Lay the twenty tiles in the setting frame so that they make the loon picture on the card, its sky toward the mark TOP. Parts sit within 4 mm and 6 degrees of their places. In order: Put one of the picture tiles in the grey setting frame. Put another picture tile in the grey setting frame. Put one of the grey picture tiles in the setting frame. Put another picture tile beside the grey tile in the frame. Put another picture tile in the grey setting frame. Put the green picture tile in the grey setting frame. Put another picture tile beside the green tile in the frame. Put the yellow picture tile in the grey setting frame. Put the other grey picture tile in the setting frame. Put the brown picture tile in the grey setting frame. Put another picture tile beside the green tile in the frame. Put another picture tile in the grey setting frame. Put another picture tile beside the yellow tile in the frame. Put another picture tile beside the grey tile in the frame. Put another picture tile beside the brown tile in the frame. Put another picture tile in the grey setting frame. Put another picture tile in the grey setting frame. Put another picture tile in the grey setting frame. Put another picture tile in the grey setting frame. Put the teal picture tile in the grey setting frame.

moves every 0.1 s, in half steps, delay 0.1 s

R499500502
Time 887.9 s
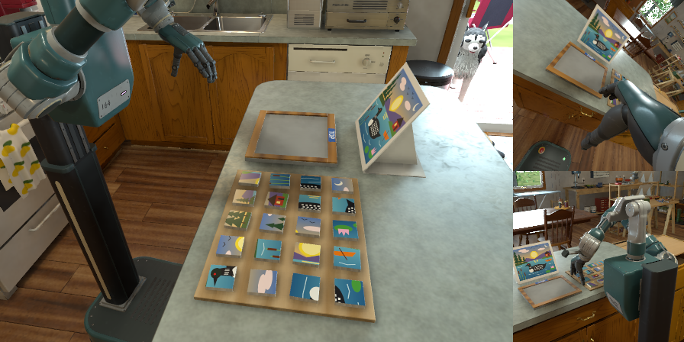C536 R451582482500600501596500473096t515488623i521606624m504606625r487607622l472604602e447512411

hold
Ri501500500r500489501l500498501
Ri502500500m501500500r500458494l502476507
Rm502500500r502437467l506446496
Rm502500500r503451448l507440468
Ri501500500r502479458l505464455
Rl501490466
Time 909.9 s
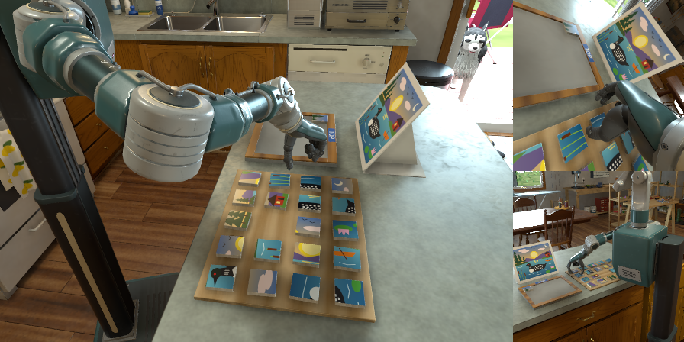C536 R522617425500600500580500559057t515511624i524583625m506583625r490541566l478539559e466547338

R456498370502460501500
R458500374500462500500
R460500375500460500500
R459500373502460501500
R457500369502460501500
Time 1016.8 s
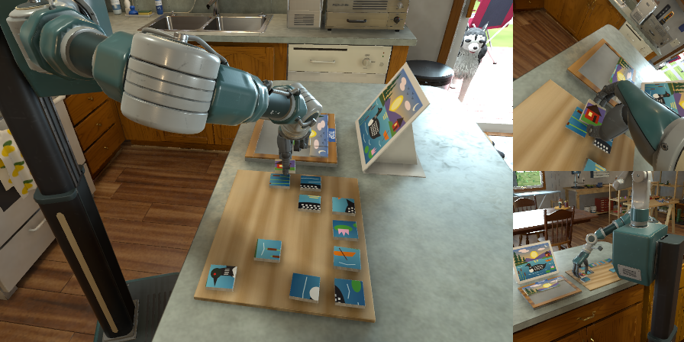C536 R514617427499600500512501599046t515514624i524575626m506575625r490542557l478541552e472534343

R503500525500544497500
R503498525498542499500e516466525
R502498527500540500500e512494517
R500500526500540500500e503530500
R502498524498540499500e499546492
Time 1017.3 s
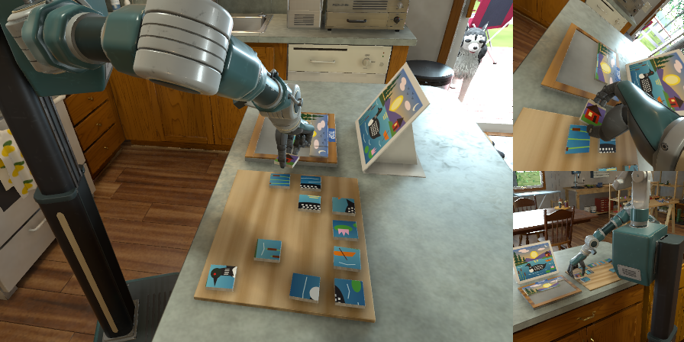C536 R515617434499600500547500588046t515514624i524575626m506575625r490542557l478541552e476525349

R503500525498544499500e500562493
R509498535498558499500
R510500546500576497500
R514498554500586497500
R513500555500588497500
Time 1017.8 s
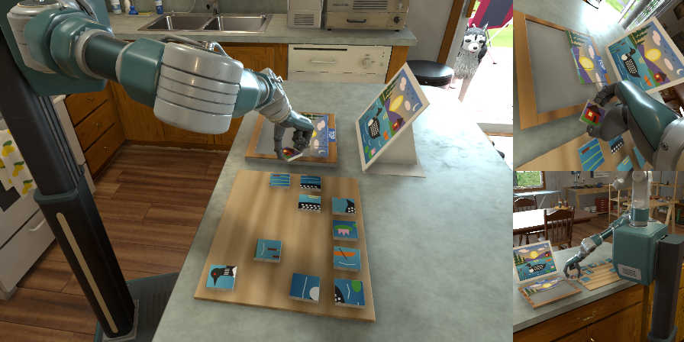C536 R517617442499600500584501554046t515514624i524575626m506575625r490542557l478541552e478538351

R512500550500582497500
R507502543498572496500
R504504534498558499500e529520578
R502506527498542499500t502509499r500501500
R502504517498528499500
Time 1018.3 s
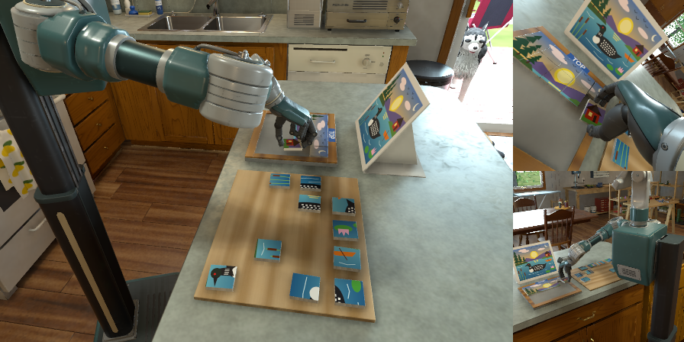C536 R521618453500600501600500495046t515514624i524575626m506575625r490542557l478541552e488548371

R500504510497516500500
R499502504
R498502503500502500500
hold
hold
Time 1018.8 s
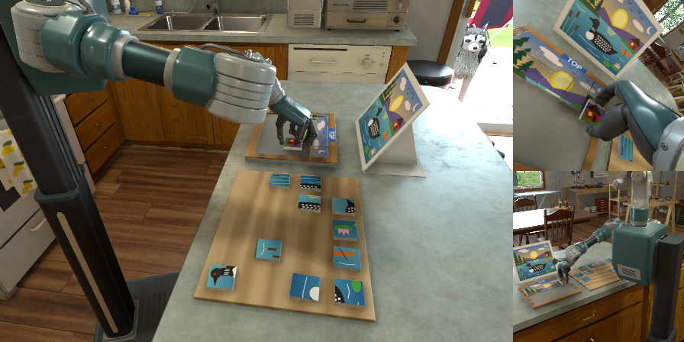C536 R521619454500600500599500484045t516514624i524575626m506575625r490542557l478541552e489550377

Rt499509499i499495499
hold
hold
R497506498498498499500
R495514496498494499500
R495518496
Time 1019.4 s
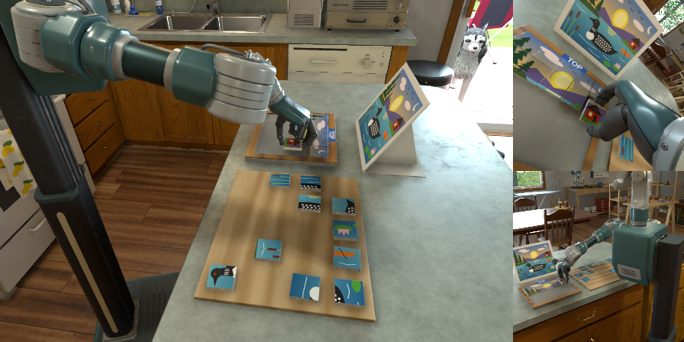C536 R521619454500600500599500485045t515514624i524575625m506575625r490542557l478541552e489550377

R497514500
R500508507
R499506512
R498508509
R498510503
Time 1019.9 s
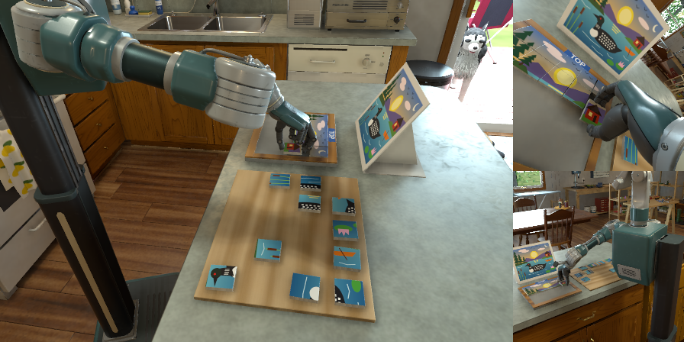C536 R521623455500600500599500487045t515514624i524575625m506575625r490542557l478541552e489552378

R497508500
hold
hold
R496498502500500497500t501506500i500497500
R496498502499500494500t500502500i500499500m500499500
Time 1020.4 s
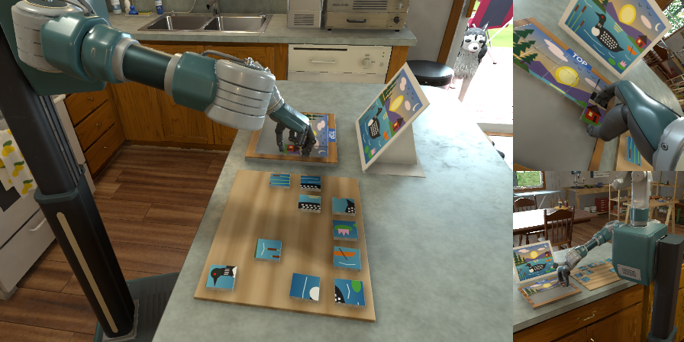C536 R521625455500600500599500487045t515514624i524575625m506575625r490542557l478541552e489553378

R494494501498502486500t500499500i500501500m500501500
R493490500496504476500t500499500i500501500m500502500e503502512
R494490498496504476500t500498500i500502500m500502500e503502512
R500494500498502483500t500497500i500504500m500504500r500500501l500500501e502500507
R510498497499500492500t500497500i500507500m500507500r500499504
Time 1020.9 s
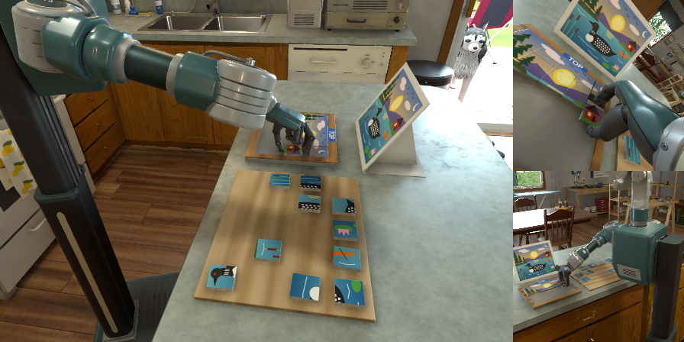C536 R521623454514599498598486485049t515512624i524576626m506577625r490542557l478541552e489553380

R520498497t500499500l501498505
R522498497m500503500l500499504
R521500499r500498504l500499502
R512500501l500500502
R507498500r500499503
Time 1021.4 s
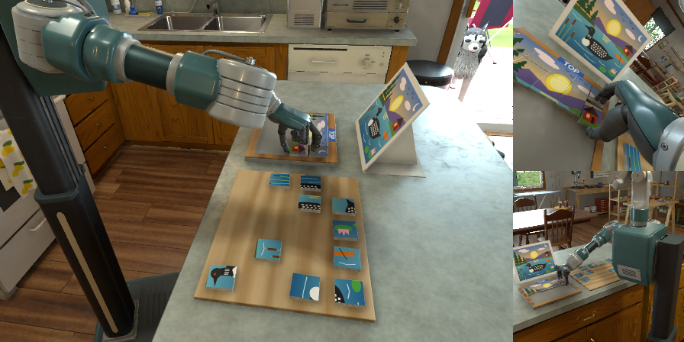C536 R525623454517598497597483485058t515510624i524583626m506583625r490541561l478540556e489553379

Rr500500502
Rl500500502
R496500502r500501501
Rl501499502
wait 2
R493496502
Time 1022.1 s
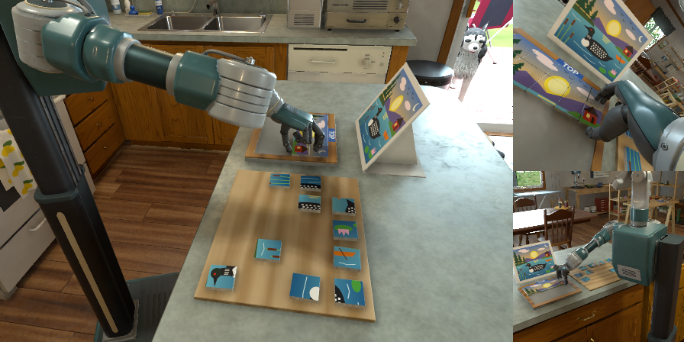C536 R527623453517598497597483485058t515510624i524583626m506583625r490540566l479539560e489553379

R492492501500502500500
R491480495502504504500
R494470485501508508500
R490470464501518511500e497480475
R484480442503530512500e491488465
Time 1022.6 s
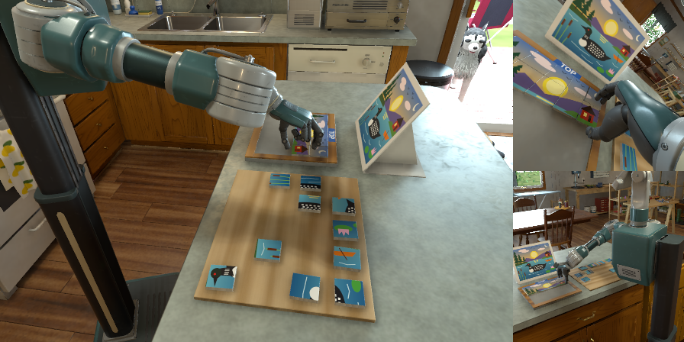C536 R525620452514599498597485483058t515510624i524583626m506583625r490540566l479539560e489551378

R476492413503546512500e483498449
R469498390504556511500e474504435
R464498379504562511500e468504427
R464498376505564509500e461502422
R463500378502564507500e459500425
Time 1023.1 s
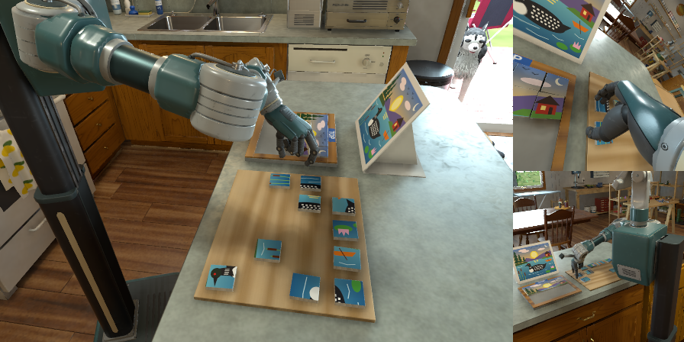C536 R519617429503600499584496446058t515510624i524583626m506583625r490540566l479539560e484550364

R463498378500562503500e455498427
R463498378499562502500e451496429
R463500378498564499500e447496431
R463500378498564499500e444490434
R463500381497562500500
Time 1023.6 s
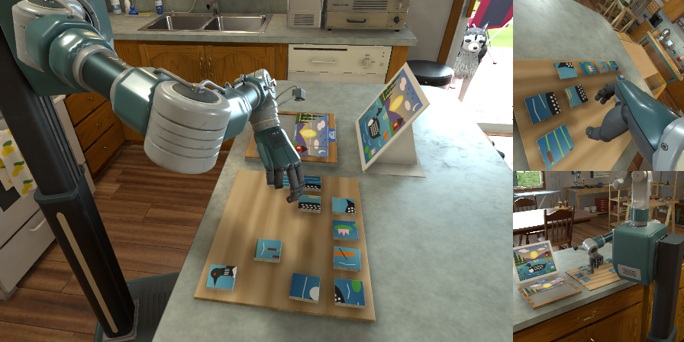C536 R510617398500600500543500410058t515510624i524583626m506583625r490540566l479539560e472550346

R467502389499558502500
R470504401500552500500
R476504423498542499500
R481504443497532500500
R487506465499520502500
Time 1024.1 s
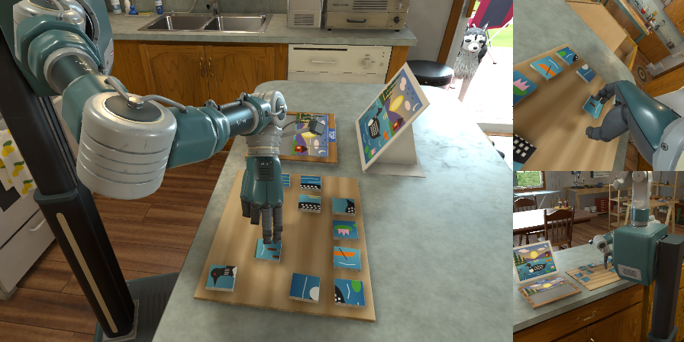C536 R503618371500600500496500400058t515510624i524583626m506583625r490540566l479539560e458547332

R491506478500510500500
R495502491500504500500
R497500498
hold
hold
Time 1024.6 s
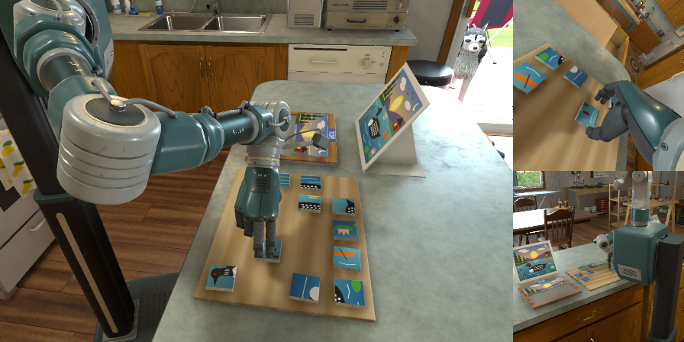C536 R501620365500600500486500401058t515510624i524583626m506583625r490540566l479539560e455547330

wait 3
R498512503
R499524502498500499500
R499530502
R499526502
R499518502
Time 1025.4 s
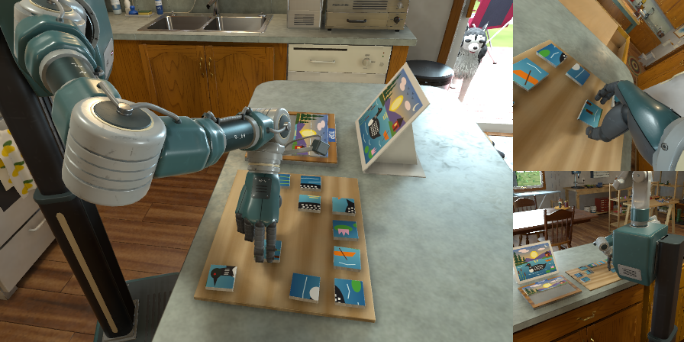C536 R501623365500600500486500401058t515510624i524583626m506583625r490540566l479539560e456548331

R496512502
hold
hold
hold
R497502500t500503500i500497500m500497500
Rt500508500i500492500m500492500
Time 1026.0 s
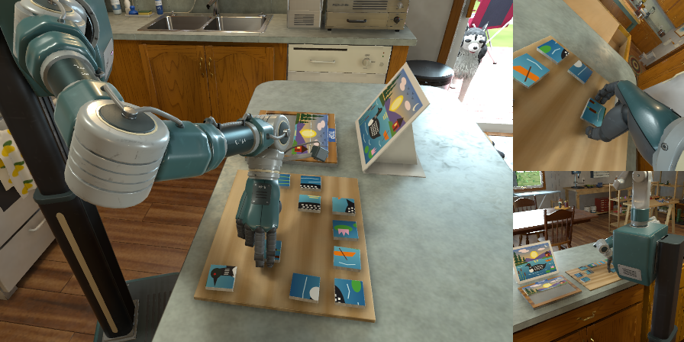C536 R501626365500600500486500401058t515510624i524583626m506583625r490540566l479539560e457549332

R497504500t500512500i500488500m500488500
Ri500490500m500490500
Rt500500499i500499500m500499500
R497502500t501504499i499499499m500500499l500500499
R497498500t501509499i499498499m500498499r500500497l500500497
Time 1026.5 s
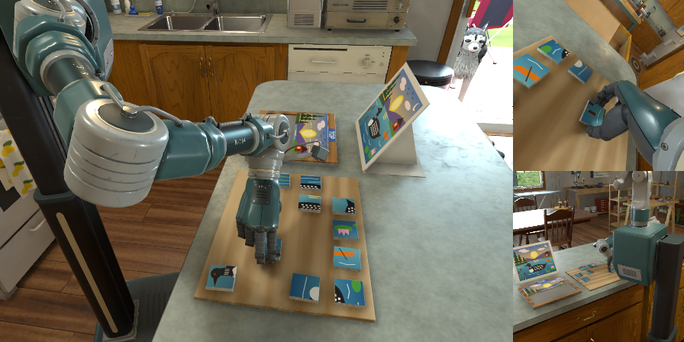C536 R501626366500600500486500401046t515512625i524574626m506574626r490540566l479539560e457549331

R496490502l501500497
R497478500t501510499i500496499m500496499r500500497
R498470503i500495500r500500497l501501497
R499466512500496500500
R501468521500488500500r499500497l500500498e504488501
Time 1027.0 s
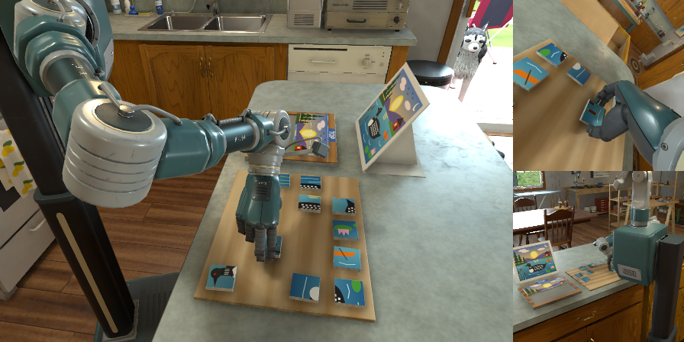C536 R501623365500600500486500401046t515514624i524575625m507575625r491540562l480539556e456548331

R504472541500474500500t500508500r499500497l500500498e514490508
R507480566500458500500e525496517
R510490599500438500500
R514496622500422500500t500509499r500501499l500501499
R515500635502412501500
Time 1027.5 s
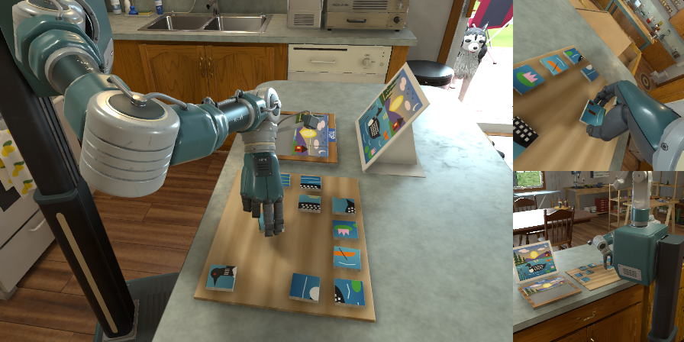C536 R503617378500600500515500401046t515514625i524574626m507574625r490540558l479540553e461547335

R516500636502410501500e549506551
R515498635502412501500t501509499r500501499l500501499e548500552
R515498635501412498500e543498549
R515500635503412500500e538502552
R516500636503412500500e536494548
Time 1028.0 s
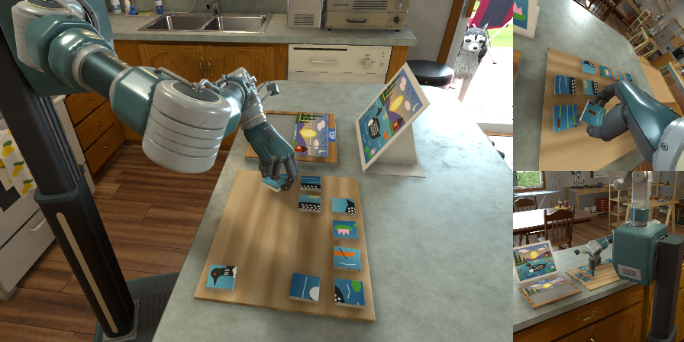C536 R508617412500600499580500440045t515514624i524574626m507575625r490542557l478541552e475549348

R517500635502412501500e533494548
R517498635503412500500e531492552
R517500635503412500500e529490550
R517498635503410500500e530482556
R516498636502410501500
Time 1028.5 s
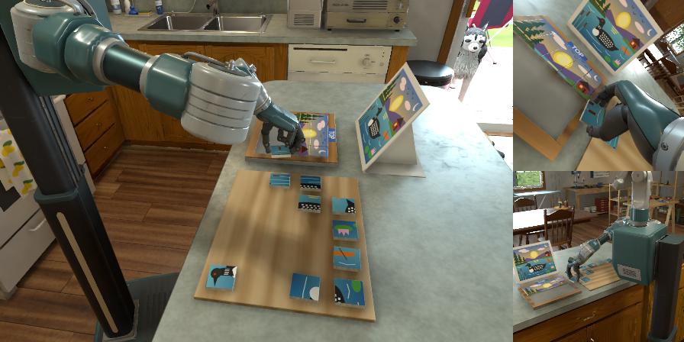C536 R512618446500600499599500513045t515514624i524574626m507575625r490542557l478542552e484548362

R516498636502412501500
R517500635503412502500e529478583
R517500632504414501500e528468595
R518500617504424501500e521474597
R515500602503434500500
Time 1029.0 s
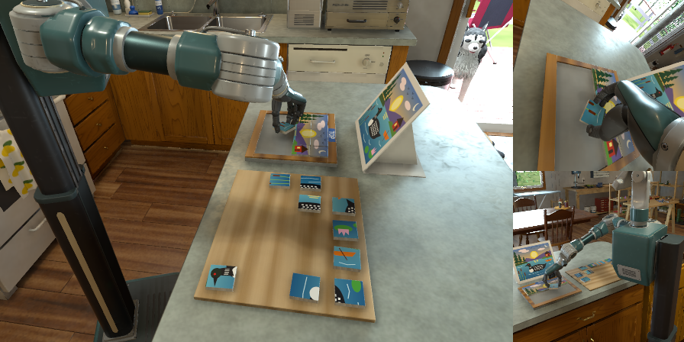C536 R516618480499600499561502579045t515514624i524574626m507575625r490542557l478542552e492542383

R514500584503446500500
R509502570503456500500
R505502549504468501500
R501502531503480500500
R501502516503490500500
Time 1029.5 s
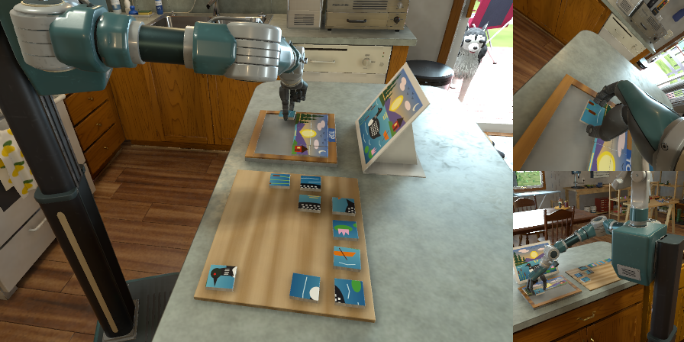C536 R519619501500600500520500598045t515514624i524574626m507575625r490542557l478542552e494544402

R498500509500496500500
R498500503500498500500
hold
hold
hold
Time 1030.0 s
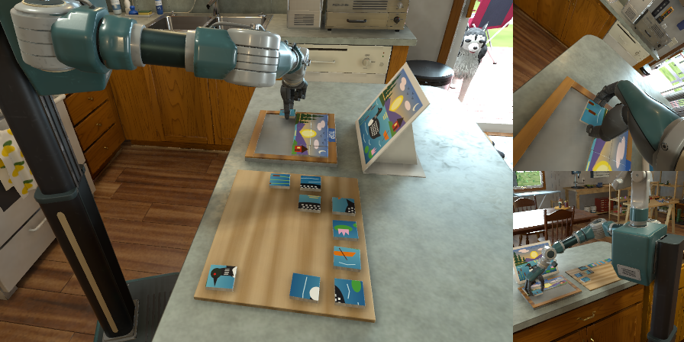C536 R520619503500600500515500599045t515514624i524574626m507575625r490542557l478542552e493547404

hold
R494508498500502500500
R492516494
R492520494498502499500e500502503
R497518498
R502512501
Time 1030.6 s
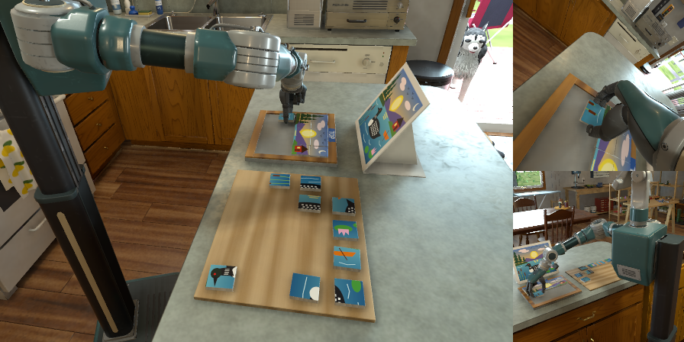C536 R519622501500600500516500599045t515514624i524574626m507575625r490542557l478542552e493547403

R504508501
R504504501
R500506500
R497506500
hold
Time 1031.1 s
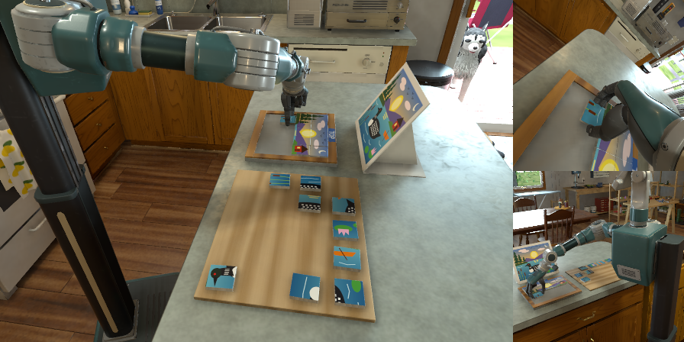C536 R520624501500600500516500599045t515514624i524574626m507575625r490542557l478542552e493548404

hold
R497500500503500500500t500504500i500498500m500498500
R496498499506500499500t500501500i500500501m500499500
R494494498514500498500t500499500i500501500m500501500
R492492497522498497500t500498500i500502500m500502500
R494492498522498497500t500498500i500502499m500503500
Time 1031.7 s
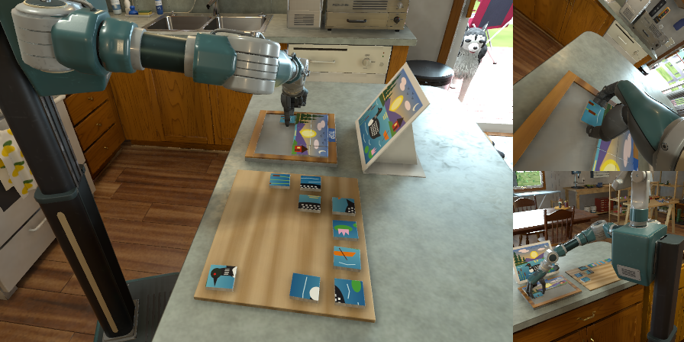C536 R520624501500600503516497599047t515513625i524575627m507575626r490542557l478542552e493550401

R495494504515500497500t500497500i500504500m500504500
R498496516508500499500t500496500i500508500m500507500r500500503l501498503
R498498526503500500500t500499500i500506500m500505500r500499503l500499503
R501500528r500497504l500498506
R500500523t500502500r500499505
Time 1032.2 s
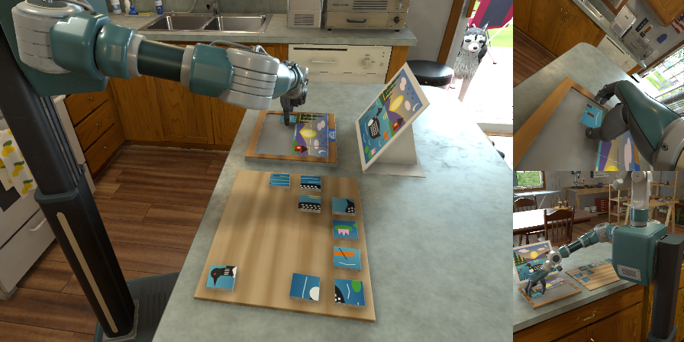C536 R520623504502598517515483597059t515508625i524583626m507582625r490541559l478540554e492554398

R501500516r500500505l501499504
R498500509
hold
Rr500500501
hold
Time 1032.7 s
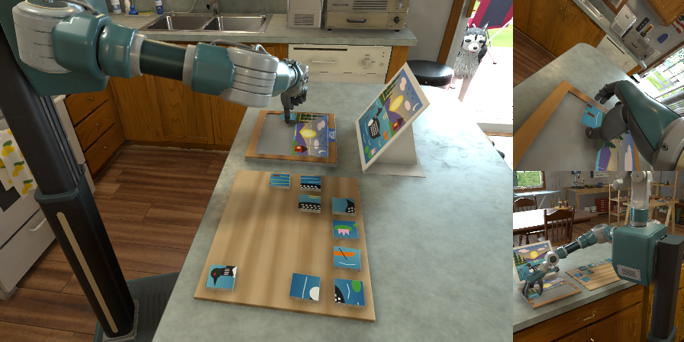C536 R521623507502599517515483597059t515509624i524583626m507583625r490540566l479539559e492554401

Rt501502500
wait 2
R497496500
R495492496
R494478488496498499500t501502500
R490470480492494501500t500501500e506470489
R488472460489488501500
R482484435487480500500t500499500
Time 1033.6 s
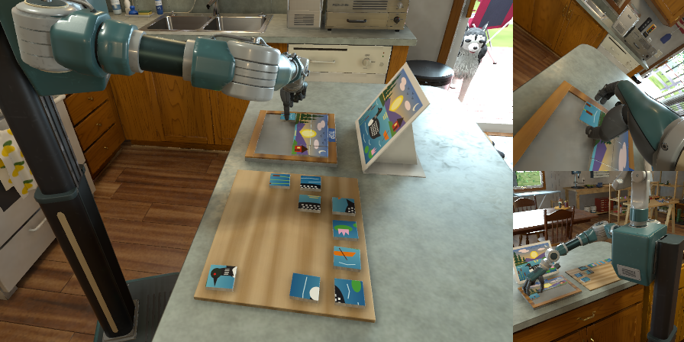C536 R520619504502599513513487598057t515511624i524583626m507583625r490540566l479539559e493551399

R472494402487470500500
R466496378487462500500
R461498364487458500500e481498400
R459498363489458501500e476496403
R459500363492458501500e469500406
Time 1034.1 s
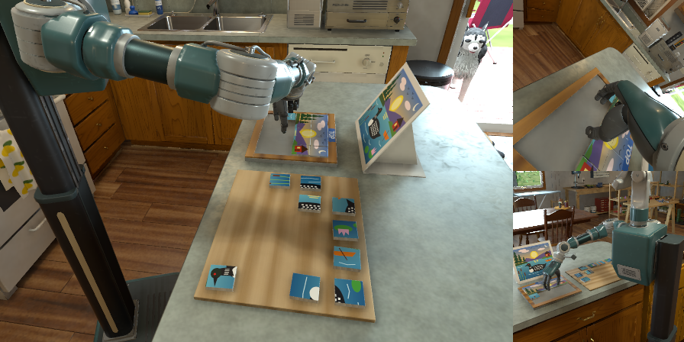C536 R513617475501600503484497599058t515510624i524583626m507583625r490540566l479539559e490549380

R459500363496458502500e460504404
R461500361499458502500e455502407
R461500361499458502500e450500411
R461498361499458502500e448498420
R461498361499458502500e446492426
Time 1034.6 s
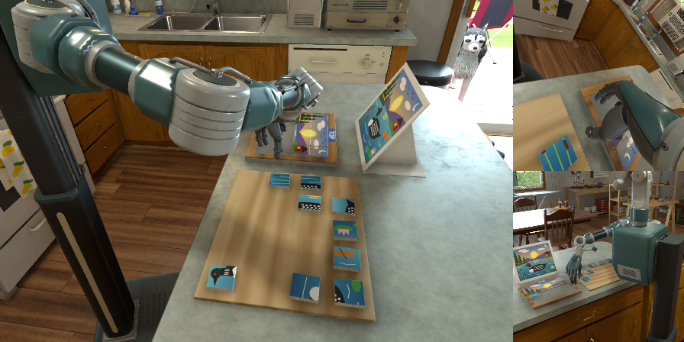C536 R503617440501600500450500587058t515510624i524583626m507583625r490540566l479539559e480548355

R461500361499458502500e446488433
R461500361499458502500e443486436
R461500361499458502500e441484439
R463498361499458502500
R463498361499458502500
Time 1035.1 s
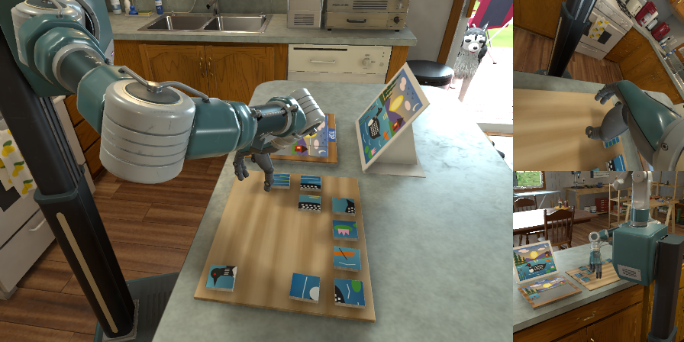C536 R495617408501600501425500566058t515510624i524583626m507583625r490540566l479539559e464545337

R462500359499458502500
R461502361499458502500
R462502362499458502500
R465502372499460502500
R468504384499466502500
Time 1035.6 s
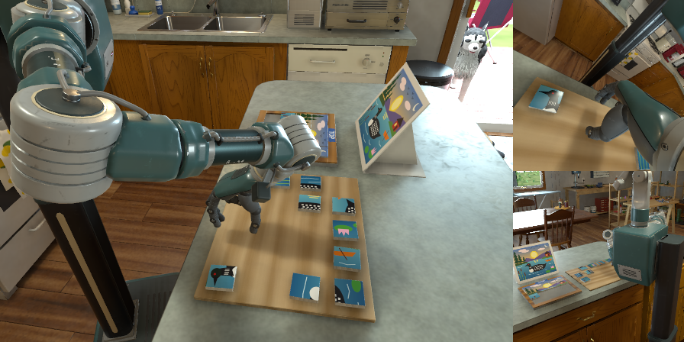C536 R485618370501600501405500531058t515510624i524583626m507583625r490540566l479539559e448542325

R474506409497472500500
R480508431497480500500
R487508457497486500500
R492506474
R496504489497496500500
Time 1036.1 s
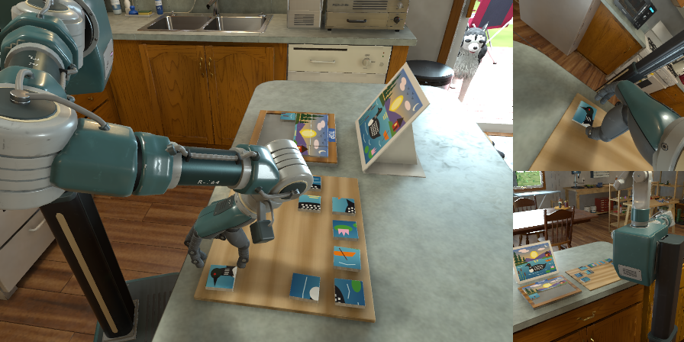C536 R480620351500600501401500512058t515510624i524583626m507583625r490540566l479539559e438539321

hold
hold
hold
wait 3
R497512500
R498524499
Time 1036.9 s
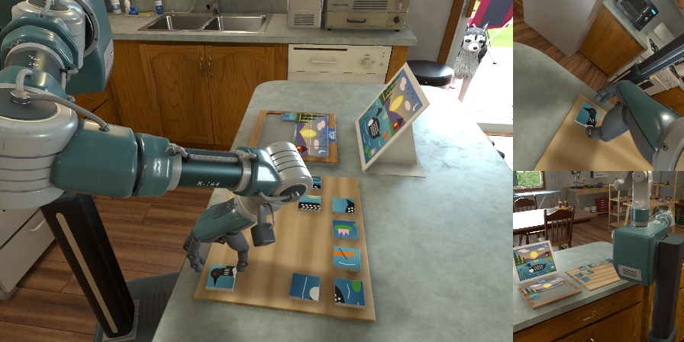C536 R480620350500600500401500511058t515510624i524583626m507583625r490540566l479539559e438540321

R498530499
R498526499
R497518500e510496503
R496512502e508496503
R498504503501500498500
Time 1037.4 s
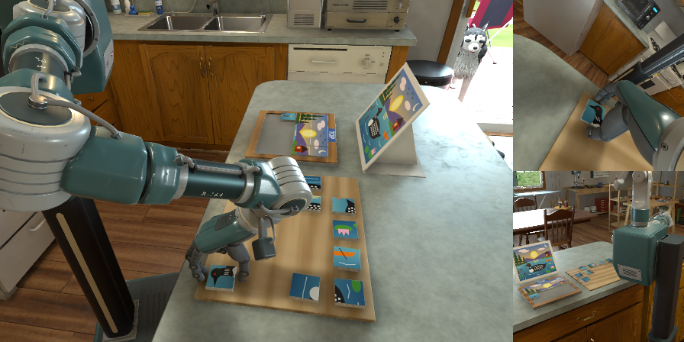C536 R480626349500600500401500511058t515510624i524583626m507583625r490540566l479539559e441541322

Rt499500500
hold
hold
Rt499506500i500496500m500494500
Rt499511500i500490500m500489500
Rt499512500i500489500m500488500
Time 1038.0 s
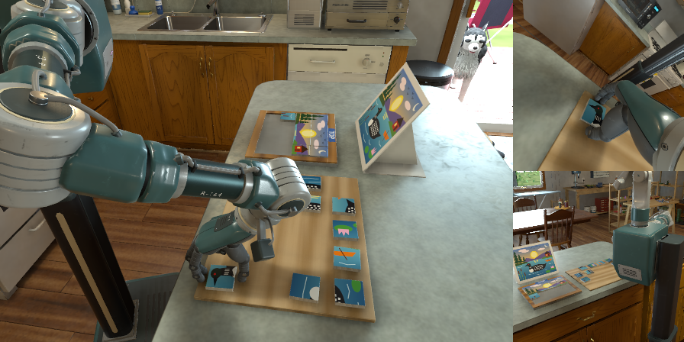C536 R480627349500600500401500511057t516510624i524583626m507582625r490540566l479539559e441540322

Rt500512500i500494500m500495500
Rt500500499m500499499
Rt500505499i499496499m500497499r500500499
Rt500508499i499495499m500495499r500500497l500500497
Rl501500497
R499500502t501509499r500500497
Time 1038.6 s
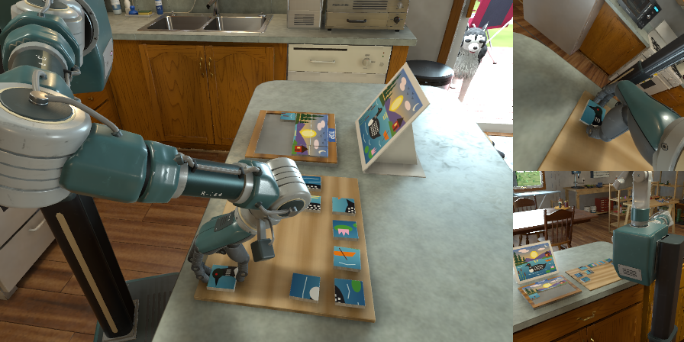C536 R480627349500600500401500511046t515513624i524574626m507574625r490540564l479539559e441540322

R499494502r500500497l501501497
R499484502
R496472502t500509499i500495499r500500497l500500498
R497466508500502500500l500500498
R499466514500508500500
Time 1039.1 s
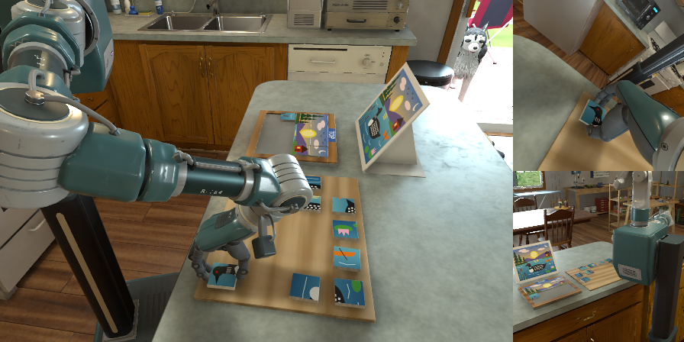C536 R480624349500600500401500511046t515513624i524574626m507574626r491540560l479540554e440540321

R506470532500520500500m499495499r500501498l500501499
R512476557500534500500
R518486587500552500500
R525494615498572499500r499502499l500501499
R530498634498586499500
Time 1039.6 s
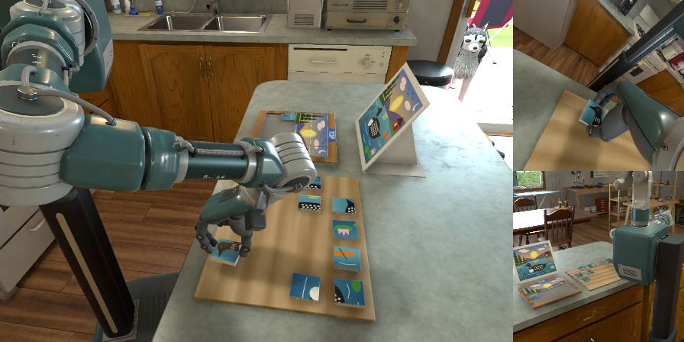C536 R482618360500600500406500534045t515513624i524574625m506574626r491541557l479540552e441539322

R530500642500590500500
R529500643501590498500
R529500643500592497500e520506510
R531498637500588497500e526500512
R529500626500582497500
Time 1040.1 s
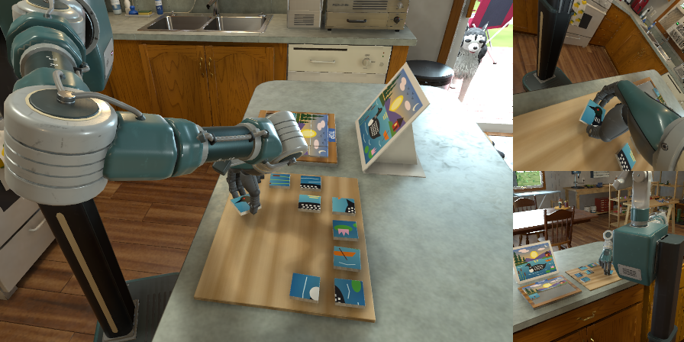C536 R491618394500600499456501590045t515513624i524574625m506574626r490542557l478541552e447542325

R525500615500574497500
R521500604501566496500
R518498595501560496500
R517500589501556498500
R518500587501554498500
